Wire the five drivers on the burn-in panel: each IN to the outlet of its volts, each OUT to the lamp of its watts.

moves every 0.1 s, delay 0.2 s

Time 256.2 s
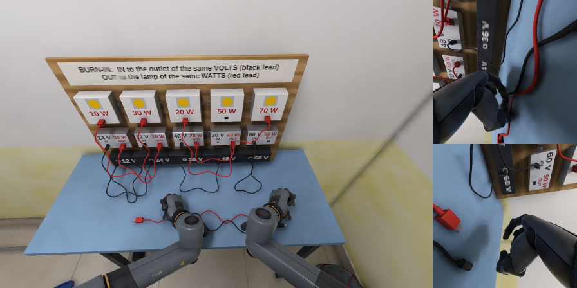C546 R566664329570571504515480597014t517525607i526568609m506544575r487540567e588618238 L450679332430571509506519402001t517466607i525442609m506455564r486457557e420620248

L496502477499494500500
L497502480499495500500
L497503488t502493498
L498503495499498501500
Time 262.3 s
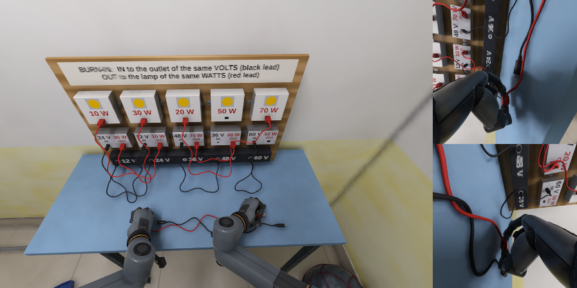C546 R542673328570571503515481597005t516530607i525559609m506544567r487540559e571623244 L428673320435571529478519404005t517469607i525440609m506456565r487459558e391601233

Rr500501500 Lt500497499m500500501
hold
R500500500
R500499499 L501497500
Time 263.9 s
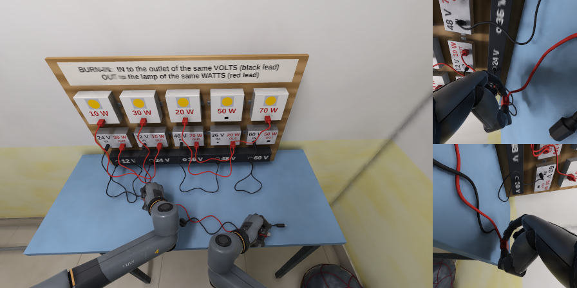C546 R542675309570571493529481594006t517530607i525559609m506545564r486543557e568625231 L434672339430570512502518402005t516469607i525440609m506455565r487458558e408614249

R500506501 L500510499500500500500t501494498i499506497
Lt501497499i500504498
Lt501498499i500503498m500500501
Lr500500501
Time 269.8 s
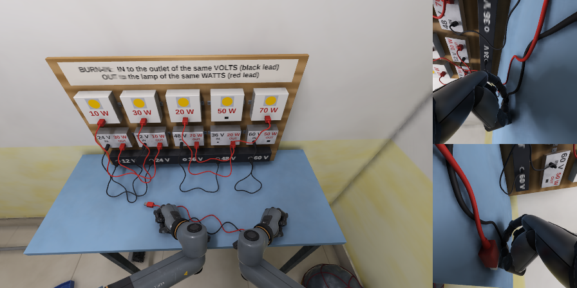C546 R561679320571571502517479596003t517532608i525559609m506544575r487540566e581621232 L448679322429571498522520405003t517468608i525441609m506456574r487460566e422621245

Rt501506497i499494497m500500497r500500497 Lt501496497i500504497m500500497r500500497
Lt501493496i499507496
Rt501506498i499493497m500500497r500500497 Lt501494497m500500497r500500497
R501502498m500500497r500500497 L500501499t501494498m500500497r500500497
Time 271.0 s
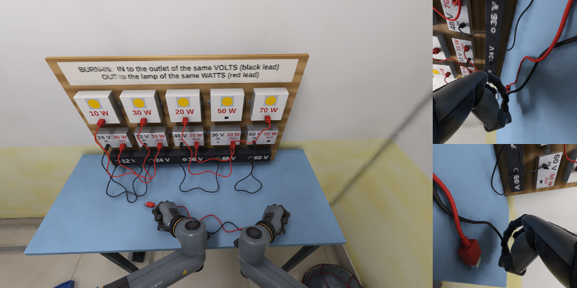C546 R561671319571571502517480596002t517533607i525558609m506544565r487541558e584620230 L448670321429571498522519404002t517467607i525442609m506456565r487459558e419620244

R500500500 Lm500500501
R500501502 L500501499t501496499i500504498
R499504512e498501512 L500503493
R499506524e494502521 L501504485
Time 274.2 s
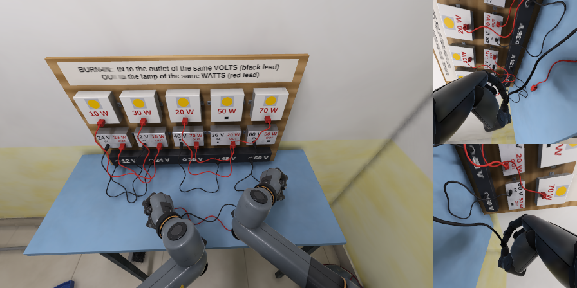C546 R551638333569571516497480598003t517532607i525557608m506545565r487542558e585619242 L450642315430570512502519402002t517467608i525443609m506456566r487458558e419620224

R469498507500482501500t501503499i500497498 L503501521500518499500
R470498509500483501500e505496511 L503501521500518499500t501493497i499507495e476489511
R471499511499482501500t501504498i500496497 L503502522500517500500t502493497
R471499514499482501500t501505498i500495497m500500499r500501499 L503503523500517500500
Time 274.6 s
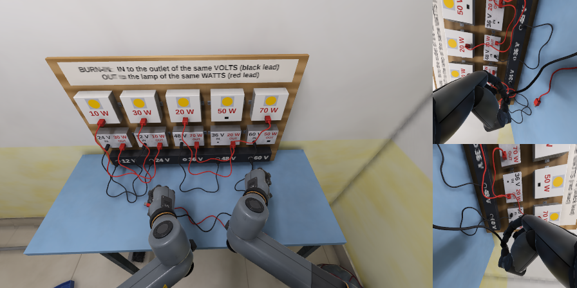C546 R538637335562571534471481594002t517532608i525557609m506545565r487542558e587618244 L452642323436571530476518405002t516467608i525443609m506455564r486458557e410615226

R473499516500482501500i500494497 L503504525499518499500i499508496
R474500517500482501500t501506498 L503505527499518499500
R475500518500482501500t501507498i499493496m500500499 L504506528500518499500
R475500519499482501500 L504507528500518499500
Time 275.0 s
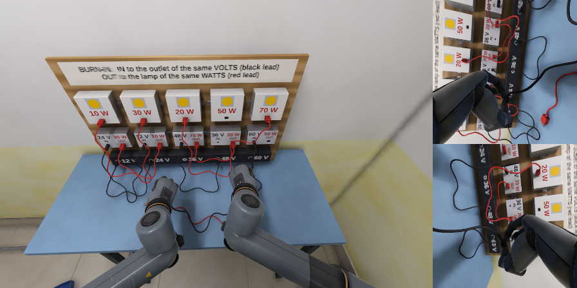C546 R525636342551571548447481583002t517533607i525557609m506545564r486543557e588616251 L454643334446571544452518414002t517467607i525443609m506455564r486458557e402611233

R477500521499482500500i499492496 L504509530500518499500
R478499523500481501500 L504511531500518499500
R480499524500481501500e507485524 L505513532500518499500
R481500526500482501500e506483526 L505516531499518499500
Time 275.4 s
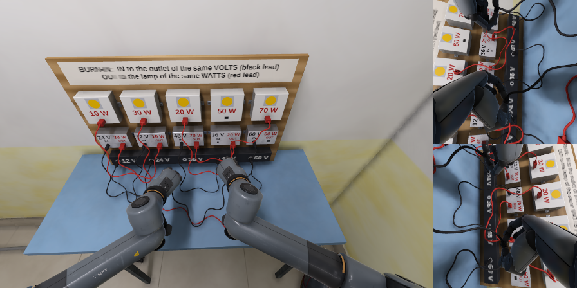C546 R514636350537572559427482566001t517533607i525557609m506545563r486543557e589612259 L457647347460572557432518429002t517467607i525443609m506455564r486458557e396606242

R483500528499482501500 L504522529499518499500
R485500528499481501500 L503527526500518499500
R489500527499481501500 L500527524500518499500
R494500526499482501500 L498523523499518499500t502492497
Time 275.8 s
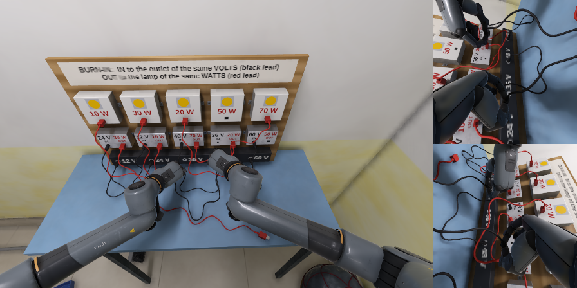C546 R505636362519572567412482544001t516533607i525557609m506545563r486543557e591605271 L459655360476572565415518450002t517467607i525443609m506455564r486458557e395603252

R497499521499482501500 L497513522499518499500
R500499517500483501500 L497505519499517500500
R502499510500490501500 L497500512500510500500
R502499504
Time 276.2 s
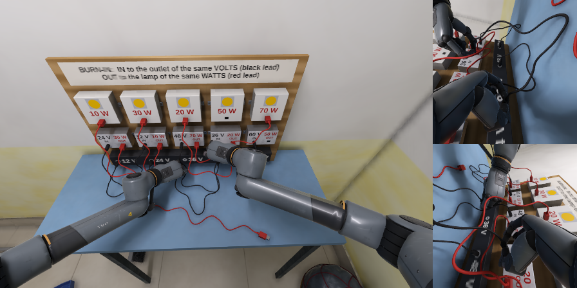C546 R501637371500573569404482519001t516533607i525557609m506545563r486543557e595593281 L459663370495573568405518474001t517467607i525443609m506455564r486458557e396597264

Rt502506498i500493496r500500499 Lt501493497i499507496m500500499
Rt502503499i500495497 Lt501495498i499505497
Rt501502499i499496497m500500501r500500501 Lt501496499i500504498m500500501
Lr500500501
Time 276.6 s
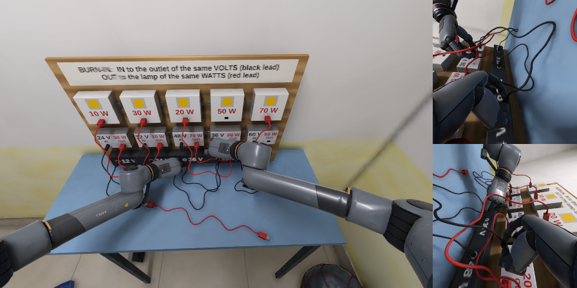C546 R501636373496573569403481514001t517533607i525557609m506545563r486543556e596591283 L459663372499573569404518479001t516467607i525443609m506455563r486458557e395596266

Rm500500502r500499502
Rt501504499 Lm500501501
R500499501t501505499 L501500500500501500500t502495498i500505497m500501501r500500501
R501499509499499500500t501508498i499493496 L508500504t502492497i500508496
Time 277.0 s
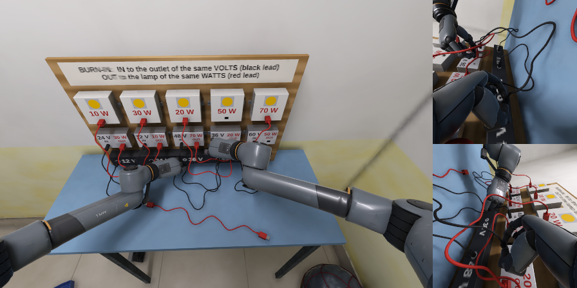C546 R501637373496573568403481514002t517532607i525557609m506545565r487542558e596591282 L459663372499573569404518479002t516467608i525443609m506455565r487458558e395596266

R501500517t501509497i499492495m500500499r500500499 L516499509499501500500t502491496i499509495r500500499
R502500515t502509496i499490494r500501499 L519500512m500499499
Rt502508497i499491495 L519500512499501500500t502490496i499510494
Rm500500499r500501499 L512499506t502491496i499509495m500499498
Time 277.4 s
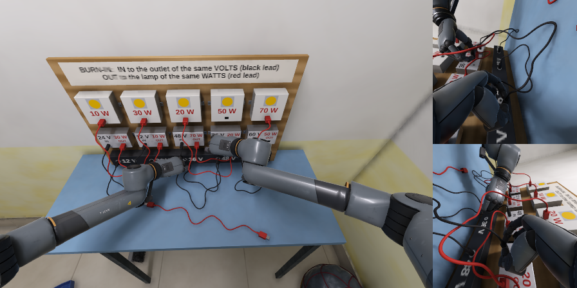C546 R502636378495573568403482513001t516533607i525557609m506545565r487542558e594588287 L463663375500573568404518480001t516467607i525443609m506456565r487458558e399596271

hold
hold
hold
hold
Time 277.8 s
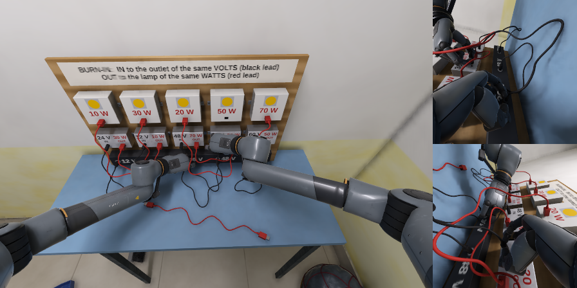C546 R502636378495573568403481513001t516533607i525557609m506545564r486543557e594587287 L467663377500574568404518481001t516466607i525443610m506455563r486458557e400596273

hold
R500500500
hold
L500500501500499500500
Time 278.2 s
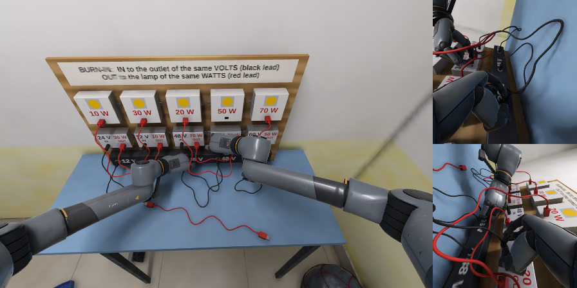C546 R502636378495573568403482513001t516533607i525557609m506545564r486543557e594587286 L467663377500574568404518481001t516466607i525443610m506455563r486458557e400596273

R500500502499501500500 L500500503500498500500
R500500504500501500500 L501500504500498501500
R500500505502501500500 L500500505
R500500504504500500500 L500500505
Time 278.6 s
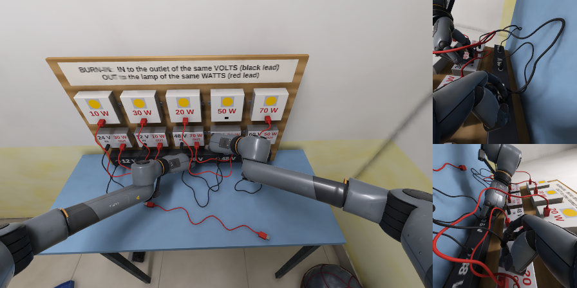C546 R502636379496574567403482514001t516533607i525557609m506545564r486543557e593587287 L467663378499573568404518479001t516466607i525443610m506455563r486458557e401597274

R500500505505500500500 L500500506t502489495i499511493
R500500505t502509497i499490494 L500500506t503487494i499513492
R501501504502500500500t502511495i499488492 Lt503485493i499515491
Rt502513494i499487491 Lt504483492i499516490
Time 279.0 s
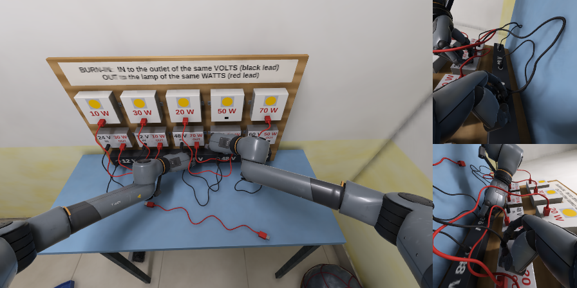C546 R501636381496570571403481514001t517533608i525557609m506545564r486543557e592591286 L467663380498573568404518479001t516466607i525443609m506455563r486458557e402597276

R500500504500500500500t503515493i499485490 Lt504482491i499517488
Rt503516492i499484489 Lt504481490i499518487
Rt504518491i499482487
hold
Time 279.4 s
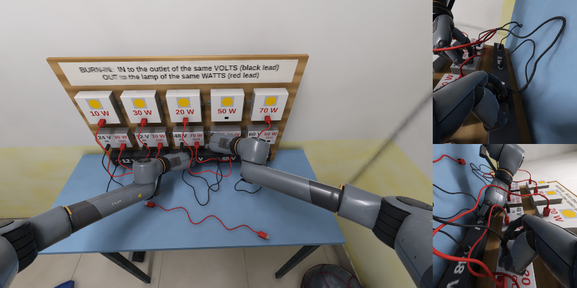C546 R501636381496569572403481513001t517533607i525557609m506545564r486543557e592591286 L467663380498573568404518479001t516466607i525443609m506455563r486458557e402597276

R501500504501500500500
R501501505502500500500 L500500506
R501501507502500500500 L500500507
R501501508 L500500508
